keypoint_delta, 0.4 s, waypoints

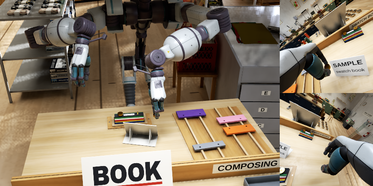R -282 748 1418, 0 100 -1, -28 -1 -96, 42, tips 21 27 154, 34 89 155, 9 89 155. L 64 877 1323, 1 100 -1, -19 1 98, 9, tips 22 -39 153, 23 -80 155, 9 -56 79. Base. Camera 1022, -1 50 86, 100 2 0

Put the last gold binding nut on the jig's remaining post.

R500499500501500504499500496t500500500i500500500m500500500 L441512608503499494497500510t502489497i501512497m500500500 B500500500
